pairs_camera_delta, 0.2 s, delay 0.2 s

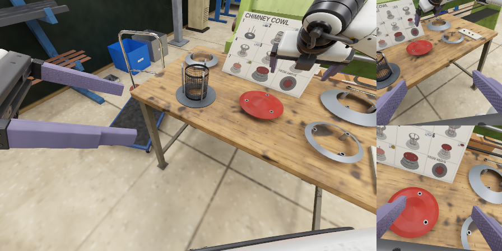R 342 -167 473, 44 7 90, 84 33 -43, 128. L -115 -28 257, 79 10 60, 41 64 -65, 128. Base. Camera 474, 0 -65 -76

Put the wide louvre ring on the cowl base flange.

R: position x=+94 y=+27 z=+0 rotation rx=+0.5 ry=+12.1 rz=+13.2 | L: position x=+0 y=+0 z=+0 rotation rx=-0.1 ry=+0.0 rz=+0.0 | base forward=+0 left=+0 turn_left=+0.0
